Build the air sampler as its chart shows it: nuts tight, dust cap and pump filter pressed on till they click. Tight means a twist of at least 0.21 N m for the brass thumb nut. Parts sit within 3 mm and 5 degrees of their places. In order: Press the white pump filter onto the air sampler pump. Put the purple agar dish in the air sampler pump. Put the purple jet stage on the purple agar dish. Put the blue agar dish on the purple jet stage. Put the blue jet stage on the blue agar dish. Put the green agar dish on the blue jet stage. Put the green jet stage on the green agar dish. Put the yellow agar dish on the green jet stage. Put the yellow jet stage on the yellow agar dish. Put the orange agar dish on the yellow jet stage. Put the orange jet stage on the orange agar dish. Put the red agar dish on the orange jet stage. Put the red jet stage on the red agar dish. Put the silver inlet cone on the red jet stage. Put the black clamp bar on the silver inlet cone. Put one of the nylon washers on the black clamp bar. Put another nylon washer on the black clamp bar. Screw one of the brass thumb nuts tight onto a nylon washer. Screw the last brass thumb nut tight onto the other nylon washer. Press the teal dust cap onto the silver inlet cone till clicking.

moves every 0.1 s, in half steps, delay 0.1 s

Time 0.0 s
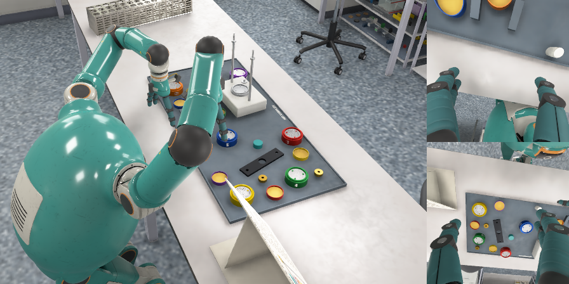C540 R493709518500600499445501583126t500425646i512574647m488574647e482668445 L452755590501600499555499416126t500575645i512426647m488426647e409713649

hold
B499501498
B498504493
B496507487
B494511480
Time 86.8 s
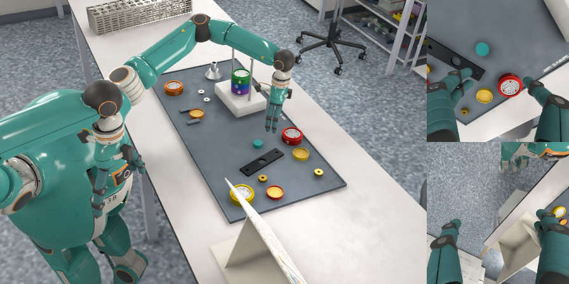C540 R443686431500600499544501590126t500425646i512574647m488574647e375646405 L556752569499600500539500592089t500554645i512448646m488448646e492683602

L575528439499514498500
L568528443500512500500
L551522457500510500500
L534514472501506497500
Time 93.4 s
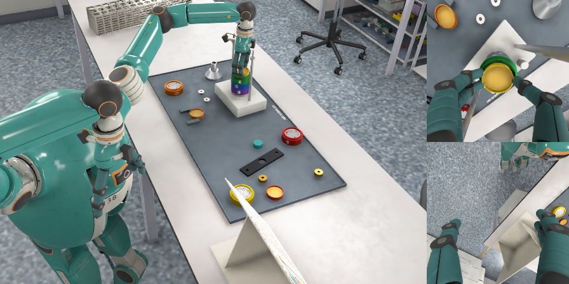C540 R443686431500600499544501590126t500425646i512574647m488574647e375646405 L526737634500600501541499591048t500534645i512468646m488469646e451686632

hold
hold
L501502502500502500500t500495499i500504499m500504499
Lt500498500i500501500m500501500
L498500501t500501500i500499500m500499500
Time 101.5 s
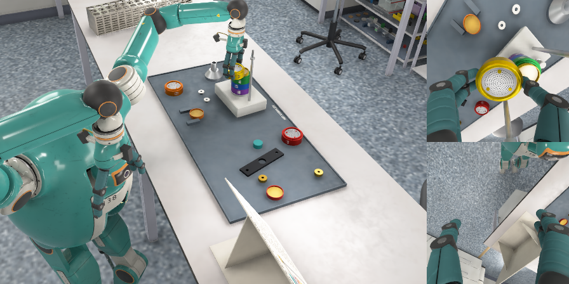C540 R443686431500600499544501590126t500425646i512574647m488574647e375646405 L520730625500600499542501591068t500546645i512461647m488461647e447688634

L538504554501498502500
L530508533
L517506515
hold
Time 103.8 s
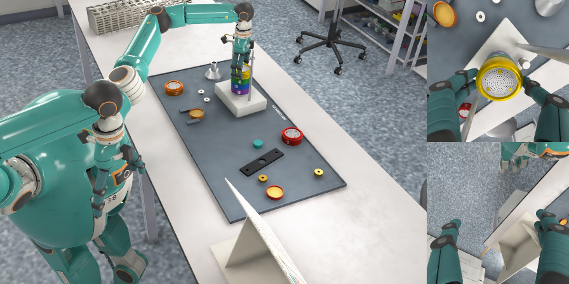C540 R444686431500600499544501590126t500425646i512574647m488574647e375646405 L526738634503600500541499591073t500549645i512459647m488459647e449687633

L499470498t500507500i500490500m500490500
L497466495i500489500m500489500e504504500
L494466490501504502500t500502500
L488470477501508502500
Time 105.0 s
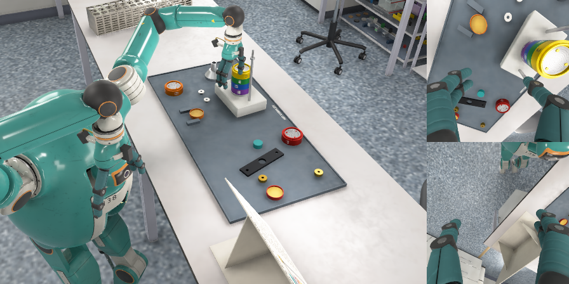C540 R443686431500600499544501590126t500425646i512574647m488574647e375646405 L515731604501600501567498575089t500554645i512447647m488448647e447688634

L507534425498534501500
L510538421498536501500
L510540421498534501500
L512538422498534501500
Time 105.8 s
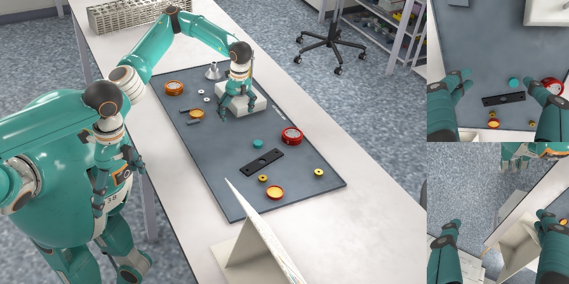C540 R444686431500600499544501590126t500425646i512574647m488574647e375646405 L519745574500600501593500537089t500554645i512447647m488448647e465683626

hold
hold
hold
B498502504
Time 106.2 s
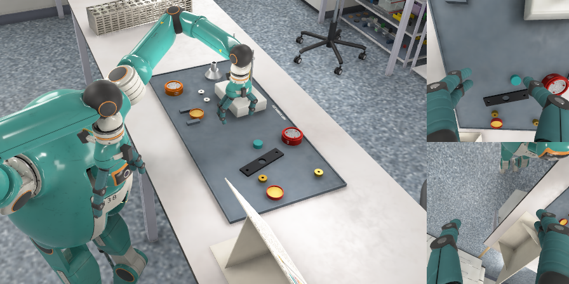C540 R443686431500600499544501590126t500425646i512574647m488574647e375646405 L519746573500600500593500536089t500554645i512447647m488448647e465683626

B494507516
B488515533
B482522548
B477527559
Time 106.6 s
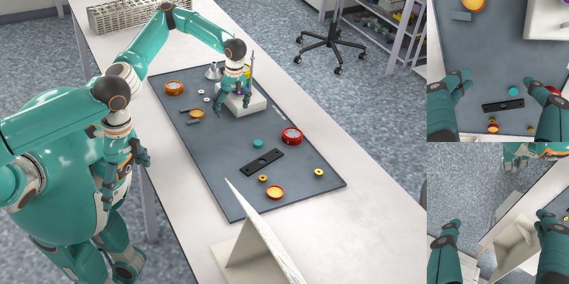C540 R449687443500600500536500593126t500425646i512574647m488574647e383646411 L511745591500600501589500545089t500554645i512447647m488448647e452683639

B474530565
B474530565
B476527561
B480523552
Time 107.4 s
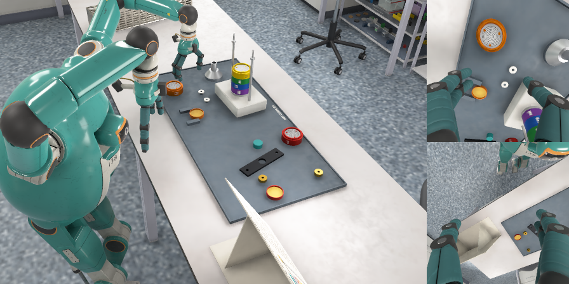C540 R456686484500600499509501600126t500425646i512574647m488574647e402646434 L475746643500600500574500567089t500554645i512447647m488448647e407683673

hold
hold
hold
hold
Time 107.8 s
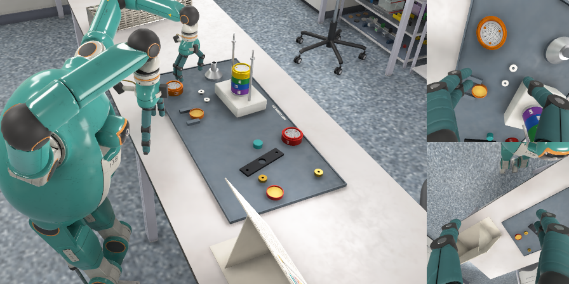C540 R457686483500600499509501600126t500425646i512574647m488574647e402646434 L476745642500600500574500567089t500554645i512447647m488448647e407683672

hold
hold
L503506486500506500500t500493500i500504500m500505500
L506512472500512500500
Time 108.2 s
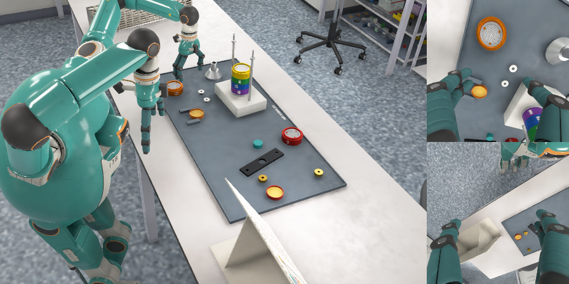C540 R457686483500600499509501600126t500425646i512574647m488574647e402646434 L477746641500600500575500566088t500553645i512448647m488448647e408683672

L511520453500518500500i500505500
L516526436500526500500t500498500i500505500m500505500
L521532423500530500500i500505500
L521534421500532500500
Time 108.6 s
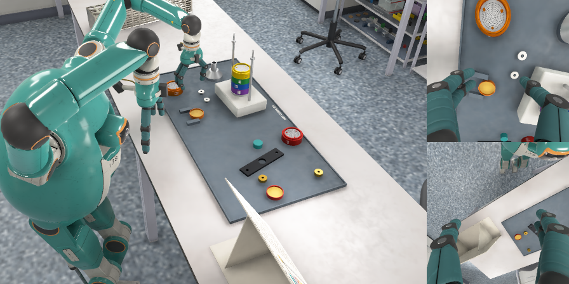C540 R457686483500600499509501600126t500425646i512574647m488574647e402646434 L480752628500600501586500551076t500547645i512454647m488454647e419682670

L519532425499532498500t500498500
L518530430497530499500t500499500i500502500m500502500
L513522445498522501500t500494500i500506500m500506500
L508514464500514500500t500499500i500502500m500502500
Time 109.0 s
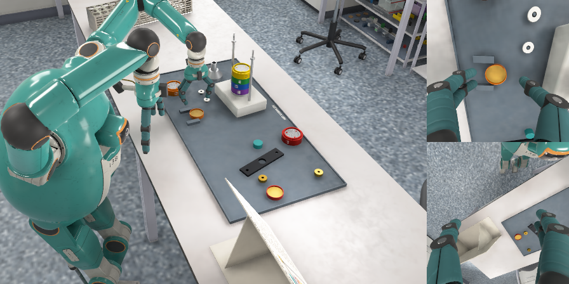C540 R457686483500600499509501600126t500425646i512574647m488574647e402646434 L483758613499600500595501532072t500546645i512457647m488457647e432681664

L504508483i500499500m500499500
L501502494499502498500
L500500500
hold
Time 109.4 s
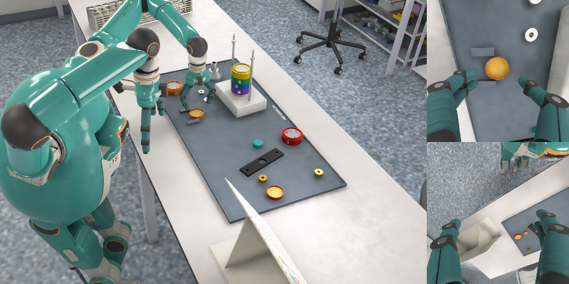C540 R457686483500600499509501600126t500425646i512574647m488574647e402646434 L484759611500600500596500529072t500545645i512456647m488456647e434681664

L501502502e500494500
L498516504e498498501
L496532505497500499500e499504503
L495544503
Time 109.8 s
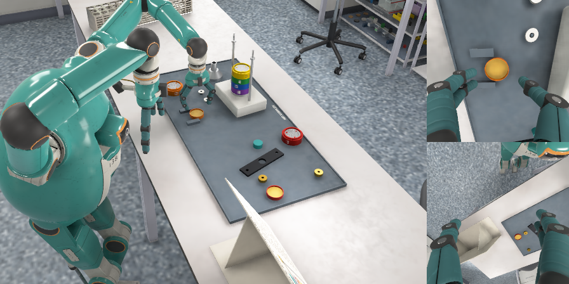C540 R457687483500600499509501600126t500425646i512574647m488574647e402646434 L484763611500600499596500529072t500545645i512456647m488456647e434682664

L499544503499500498500
L498536501
L500522500
L500510500
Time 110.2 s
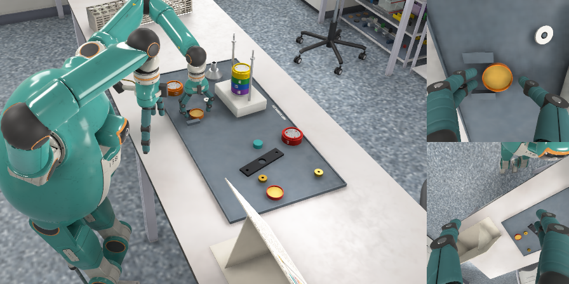C540 R457686483500600499509501600126t500425646i512574647m488574647e402646434 L483770611501600499596500529072t500545645i512456647m488456647e435684663

hold
hold
hold
Lt500492500i500508500m500508500
L502500499t500488500i500512500m500512500
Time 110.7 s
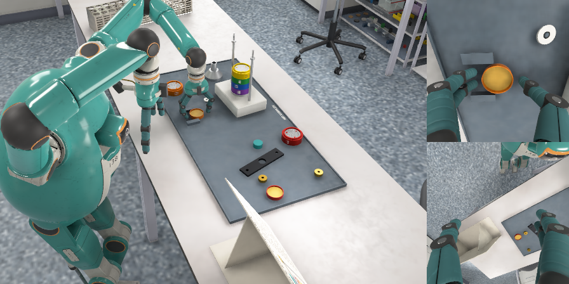C540 R457686483500600499509501600126t500425646i512574647m488574647e402646434 L483771612501600499596499529070t500544645i512457647m488457647e435684663

Lt500488500i500512500m500512500
Lt500488500i500512500m500512500
Lt500497500i500503500m500503500
Lt500495499i500504499m500504499
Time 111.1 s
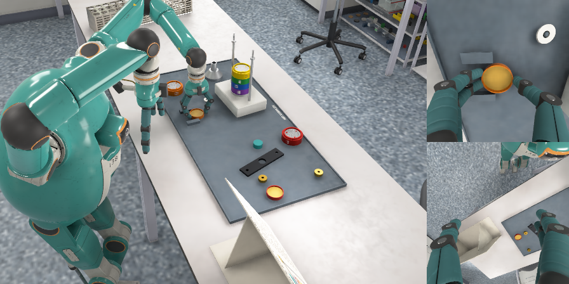C540 R457686483500600499509501600126t500425646i512574647m488574647e402646434 L483771611501600499596499529050t500534646i512467647m488467647e436684663

Lt500494499
L500498500t500492498i500506499m500506499
L501486502
L502474503
L506468506500502500500
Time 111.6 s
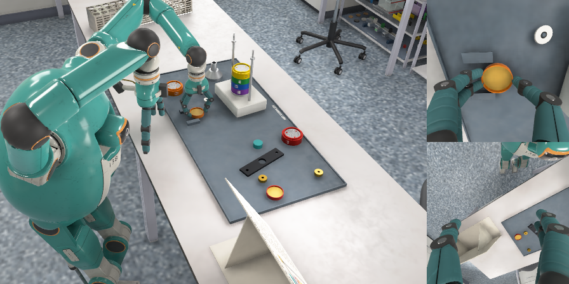C540 R457686483500600499509501600126t500425646i512574647m488574647e402646434 L484768612501600499596499529049t500533645i512467647m488467647e434683664

L513466509500506500500
L526452515500512500500
L538436519501518502500
L545422524501524502500
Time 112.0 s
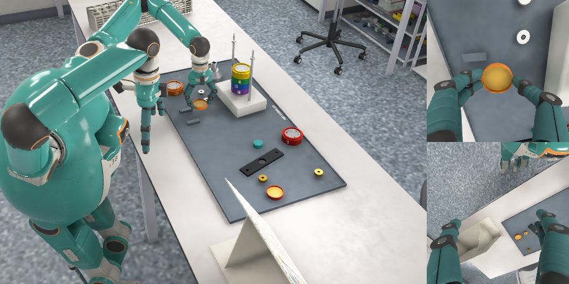C540 R457686483500600499509501600126t500425646i512574647m488574647e402646434 L489757615501600499598499521049t500533645i512467647m488467647e433681664

L549416526500526500500
L552416526500526500500
L552420526500524500500e520478483
L551428525500522500500
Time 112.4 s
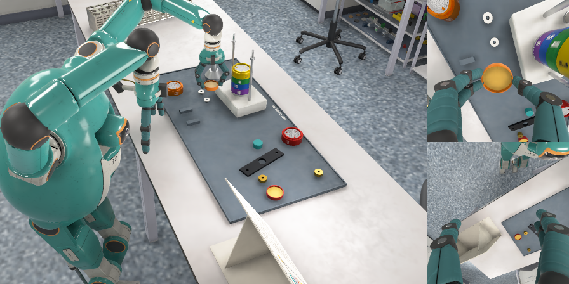C540 R457686483500600499509501600126t500425646i512574647m488574647e402646434 L500739621500600499600500501049t500533645i512467647m488467647e436678661

L548438524502520499500
L542458521503516501500
L538470519502514499500
L539482521500512500500
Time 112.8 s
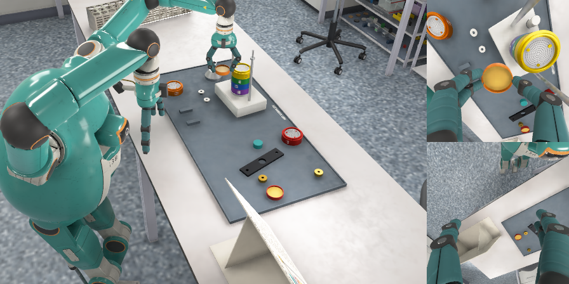C540 R457687483500600499509501600126t500425646i512574647m488574647e402646434 L510728625500600500599500488049t500533645i512467647m488467647e441675657

L544488525500510500500
L553494528500512500500
L561498530502512499500
L555502527502510499500
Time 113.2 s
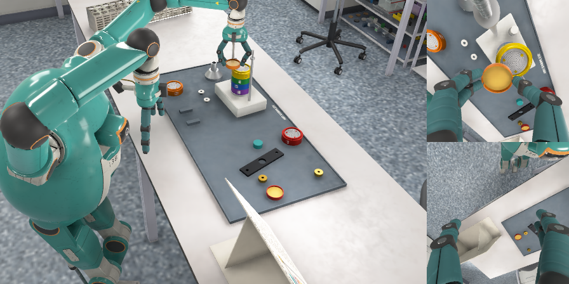C540 R457686483500600499509501600126t500425646i512574647m488574647e402646434 L521726632500600500598500479049t500533645i512467647m488467647e449676651

L539504521502508499500
L519502512
hold
hold
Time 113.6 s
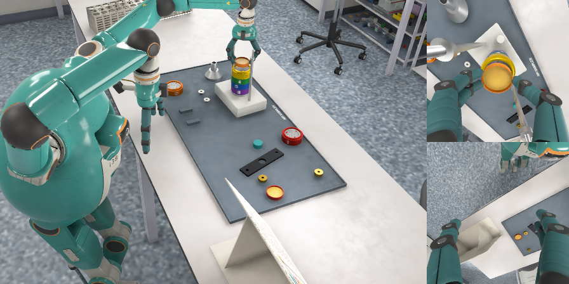C540 R457686483500600499509501600126t500425646i512574647m488574647e402646434 L526727634500600500597500476049t500533645i512467647m488468647e453678648

hold
L501508497
L502516496502500499500
L502518499
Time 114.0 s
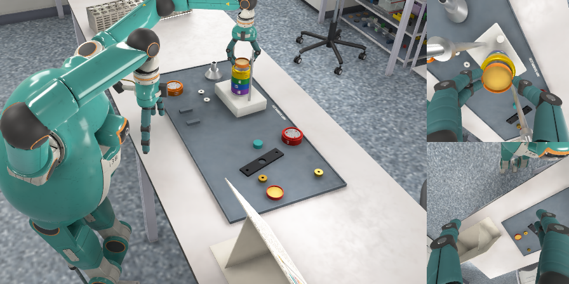C540 R457686483500600499509501600126t500425646i512574647m488574647e402646434 L526728634500600501597500476049t500533645i512467647m488468647e453678648

L500512500
L500508500
L500508500
L500506500
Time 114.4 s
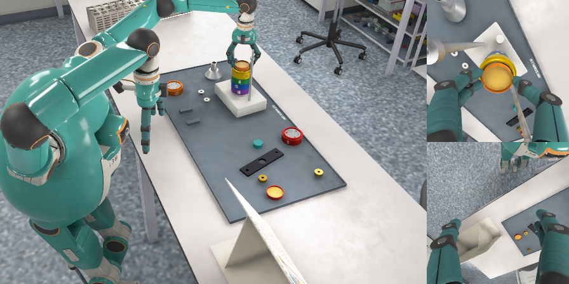C540 R457686483500600499509501600126t500425646i512574647m488574647e402646434 L527731634501600501597500476049t500533645i512467647m488468647e453679648

L500504500
hold
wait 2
L500502500500502500500t500496499i500503499m500503499
L500500500t500501500i500501500m500501500
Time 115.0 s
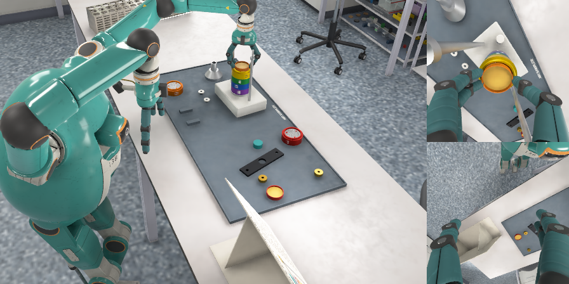C540 R457686483500600499509501600126t500425646i512574647m488574647e402646434 L526731634500600501597500476049t500533645i512467647m488467647e453679648

Lt500502500i500498500m500498500
L502494499t500503500i500497500m500497500
L500484500500498500500t500503500i500496500m500496500
L497474499t500507500i500492500m500492500
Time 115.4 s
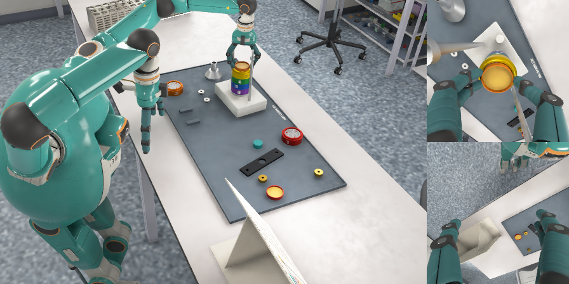C540 R457686483500600499509501600126t500425646i512574647m488574647e402646434 L527730634500600501597500475053t500536645i512465647m488465647e453679648

L487474501500502500500t500515500i500485500m500485500
L472476504500504500500t500518500i500482500m500482500
L461482506500504500500e468486525
L457488506500504500500e460484527
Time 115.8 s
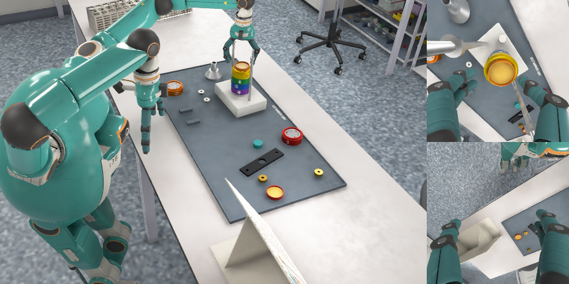C540 R457686483500600499509501600126t500425646i512574647m488574647e402646434 L522725634500600501597500474084t500551646i512450647m488450647e448676651

L445494506498506501500e451492535
L433496509498508501500
L431504510
L435514510501504502500
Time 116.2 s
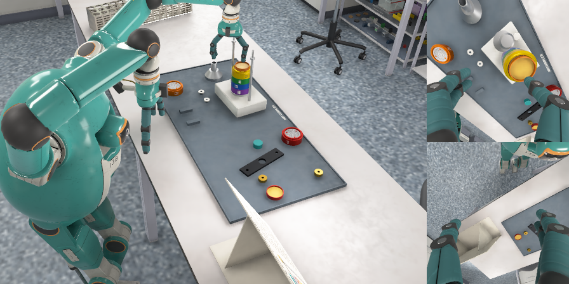C540 R457686483500600499509501600126t500425646i512574647m488574647e402646434 L510724636501600501595500469093t500555645i512445647m488446647e436675660

L441522511
L440530514
L432544519
L422554523498498501500
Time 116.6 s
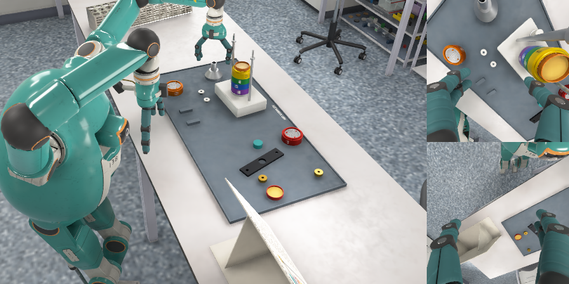C540 R457686483500600499509501600126t500425646i512574647m488574647e402646434 L496730639500600501595500468093t500556645i512445647m488445647e424679667

L417560526498496501500
L418562528498496501500
L421562528500494500500
L421562528500494500500
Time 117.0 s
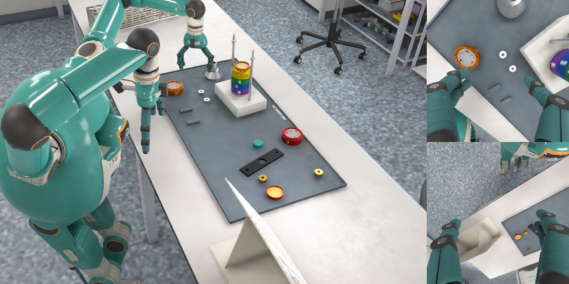C540 R457686483500600499509501600126t500425646i512574647m488574647e402646434 L478743645500600500596500471093t500556645i512445647m488445647e405683673

L423560527500494500500e420520508
L429554526
L446542520498496501500
L464530513
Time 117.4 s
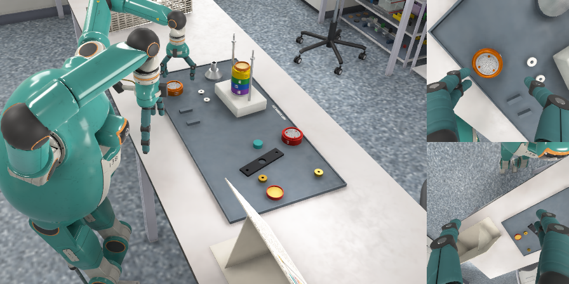C540 R457686483500600499509501600126t500425646i512574647m488574647e402646434 L462756651500600500597500474093t500556645i512445647m488445647e390687673

L483514506
L497504502
hold
hold
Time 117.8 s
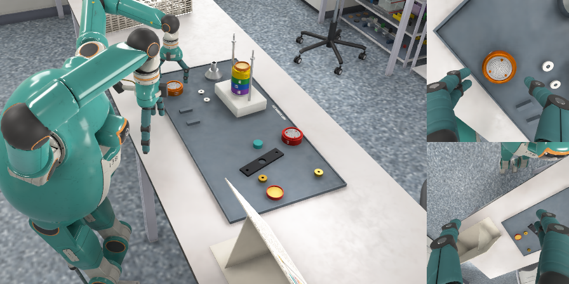C540 R457686483500600499509501600126t500425646i512574647m488574647e402646434 L459759652500600500597500475093t500556645i512445647m488445647e387687673

L502516503502500499500
L504534507
L504544507
L505544504
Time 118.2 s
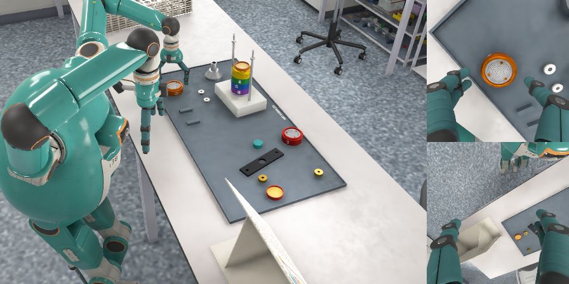C540 R457686483500600499509501600126t500425646i512574647m488574647e402646434 L459764653500600501597500475093t500556645i512445647m488445647e389686673

L501536502
L500522500
L500510500
hold
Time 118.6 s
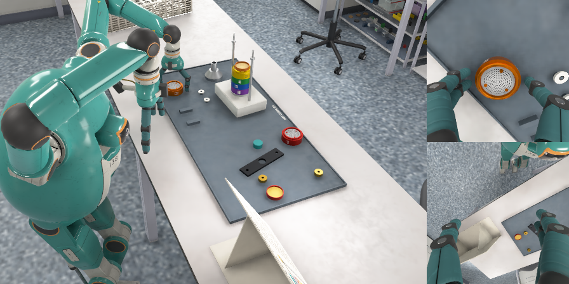C540 R457686483500600499509501600126t500425646i512574647m488574647e402646434 L459770653500600501597500475093t500556645i512445647m488445647e392686673

hold
Lt500494500i500503500m500504500
Lt500486500i500511500m500511500
Li500511500m500511500
Lt500492500i500511500m500512500
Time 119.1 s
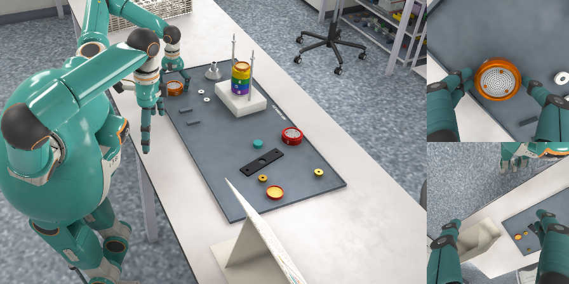C540 R457686483500600499509501600126t500425646i512574647m488574647e402646434 L459770653500600501597500475075t500545645i512453647m488453647e392686673

L502500499500498500500t500504500i500505500m500504500
Lt500504500i500501500m500501500
Lt500496500i500504500m500504500
L500498500t500488499i500509499m500510499
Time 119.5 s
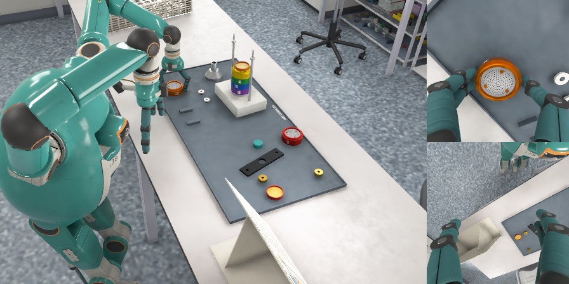C540 R457686483500600499509501600126t500425646i512574647m488574647e402646434 L460770653500600501597500476073t500547646i512457647m488457647e392686673

L503486498
L507468493t500485498i500515498m500515498e497508502
L522450482t500484498m500515498
L536436471
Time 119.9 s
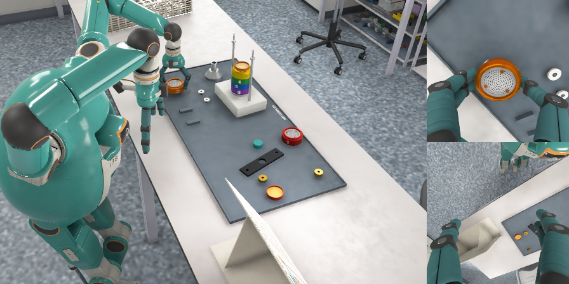C540 R456686483500600499509501600126t500425646i512574647m488574647e402646434 L462764651501600501597499476068t500544645i512459646m488459646e392686674

L547432459
L556432453500502500500
L559436451
L560438453
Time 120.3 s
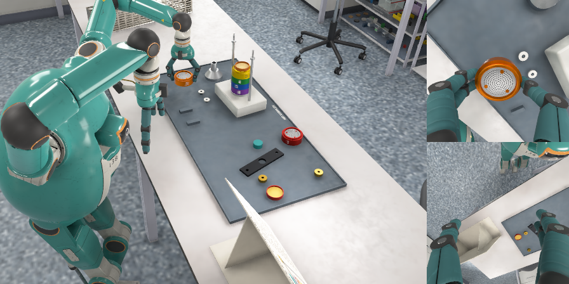C540 R457686483500600499509501600126t500425646i512574647m488574647e402646434 L474749641501600501597500475068t500544645i512459646m488459646e405683673

L563438454
L566438454
L569442459
L573444466
